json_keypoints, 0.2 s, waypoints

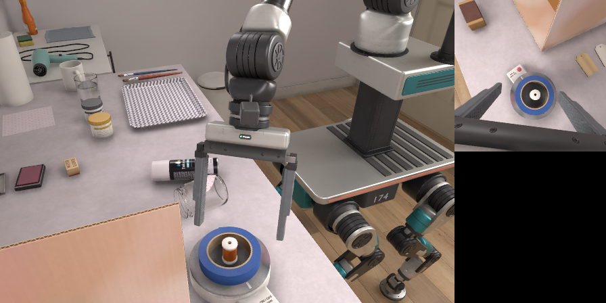R 616 400 889, 22 33 -92, 82 -57 0, 128. Camera 783 791 1326, -29 -77 -56, -93 36 -1
{"arm": {"points": [589.5, 360.8, 999.2, 555.5, 442.1, 889.2, 676.9, 357.6, 888.7]}}

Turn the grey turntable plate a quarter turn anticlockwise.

{"arm": {"points": [580.4, 378.1, 1034.7, 553.4, 456.3, 920.6, 658.3, 352.0, 920.2]}}
